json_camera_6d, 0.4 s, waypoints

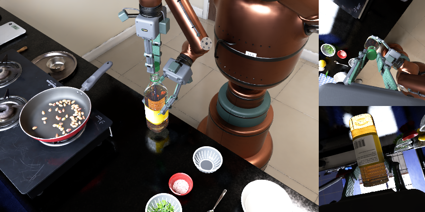R -14 -7 1088, -55 82 -16, 78 44 -44, 73. L -18 -140 950, 3 67 74, 39 -69 61, 35. Camera 924, -3 -68 -74
{"right": {"position": [-0.014, -0.007, 1.088], "rotation": [0.294, 0.365, 0.883, 0.780, 0.443, -0.442], "gripper": 0.073}, "left": {"position": [-0.018, -0.140, 0.950], "rotation": [-0.921, -0.267, 0.284, 0.388, -0.688, 0.613], "gripper": 0.035}}

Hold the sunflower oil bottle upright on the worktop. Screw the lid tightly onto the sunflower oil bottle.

{"right": {"position": [-0.014, -0.007, 1.088], "rotation": [0.294, 0.364, 0.884, 0.781, 0.442, -0.442], "gripper": 0.070}, "left": {"position": [-0.018, -0.137, 0.953], "rotation": [-0.922, -0.267, 0.281, 0.387, -0.688, 0.615], "gripper": 0.030}}
